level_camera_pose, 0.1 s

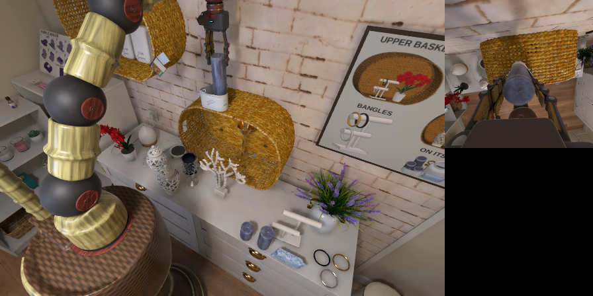R -16 365 902, 5 100 -3, 82 -6 -57, 63. Base. Camera 1113, 0 70 71, 100 0 0
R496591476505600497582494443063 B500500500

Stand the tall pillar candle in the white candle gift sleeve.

R497593476505600497582494443055
